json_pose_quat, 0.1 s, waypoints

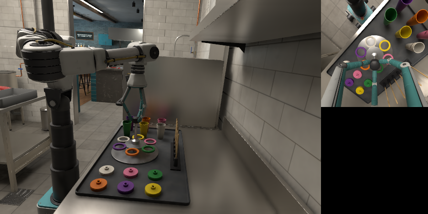R 485 -209 176, 0 0 -100, 96 27 0, 30, tips 0 -21 200, 20 11 200, -17 10 200. Base. Camera 639 -1026 462, -6 96 -26, 100 8 6
{"arm": {"position": [0.485, -0.209, 0.176], "rotation": [0.000, -0.605, -0.796, -0.001], "gripper": 0.030, "thumb": [0.000, -0.021, 0.200], "index": [0.020, 0.011, 0.200], "middle": [-0.017, 0.010, 0.200]}, "base": [0.000, 0.000, 0.000]}

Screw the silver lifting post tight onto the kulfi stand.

{"arm": {"rotation": [0.001, -0.861, -0.508, -0.001], "gripper": 0.012, "thumb": [0.000, -0.002, 0.193], "index": [-0.003, -0.001, 0.191], "middle": [0.003, -0.002, 0.191]}}
